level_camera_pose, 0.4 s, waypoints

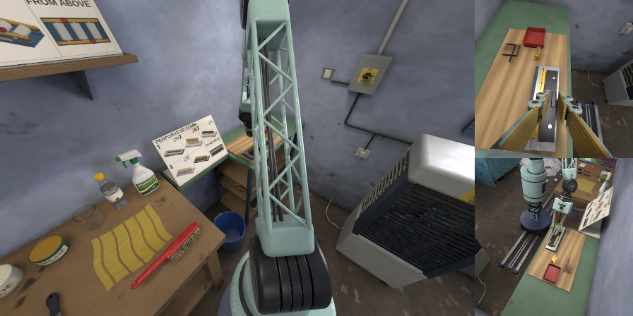R 167 658 931, 35 86 36, 72 0 -69, 23. Base. Camera 1600, 0 65 76, 100 0 0
R542664483535586536572500431023 B500500500

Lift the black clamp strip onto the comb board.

R543670483534585539575500434023
